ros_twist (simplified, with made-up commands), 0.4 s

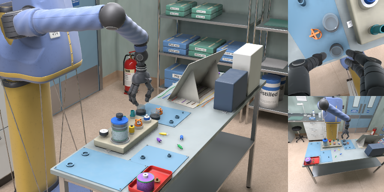R 557 174 46, -1 0 -100, -42 -91 0, 56, tips 0 -40 177, 15 39 178, -15 39 178. Base. Camera 1766 -1876 1052, -46 80 -38, 87 50 0

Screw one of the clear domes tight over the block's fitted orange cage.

twist: {linear: {x: 0.003, y: -0.004, z: -0.037}, angular: {x: 0.00, y: 0.00, z: 0.00}}
gripper: {position: 0.056}
thumb: {thumb_x: 0.000, thumb_y: 0.000, thumb_z: 0.000}
index: {index_x: 0.000, index_y: 0.000, index_z: 0.000}
middle: {middle_x: 0.000, middle_y: 0.000, middle_z: 0.000}
cmd_vel: {linear: {x: 0.000, y: 0.000}, angular: {z: 0.000}}
